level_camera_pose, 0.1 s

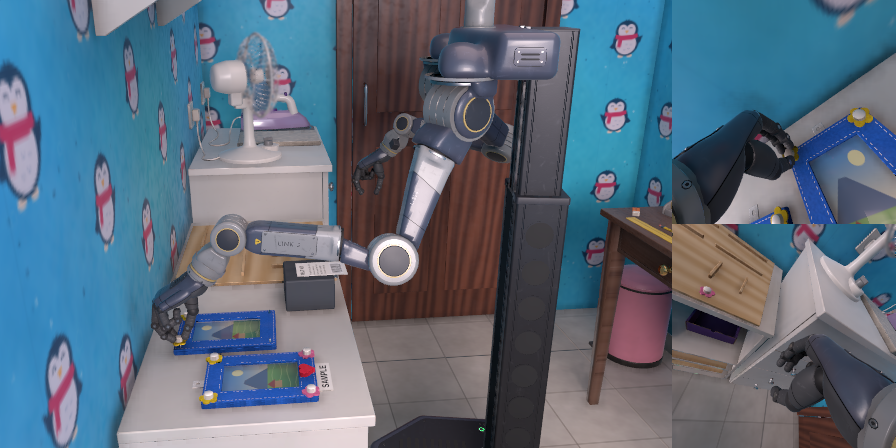R 102 546 1902, 0 100 0, -98 0 19, 31, tips 15 24 124, 24 70 126, 6 69 125, -10 40 66, -21 39 60. L -310 600 1081, 0 100 0, 99 0 10, 7, tips 15 -35 125, 24 -57 126, 6 -57 125, -10 -42 58, -22 -41 53. Base. Camera 640, 0 33 94, 100 0 0
R525637725500600500402500519031t500500500i500500500m500500500r500500500l500500500 L422650520500600500599500510007t500500500i500500500m500500500r500500500l500500500 B500500500

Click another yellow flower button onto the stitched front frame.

Rr499500500l501500500 L423650520500600500599500512000t501493498i499504499m500504498r499500499
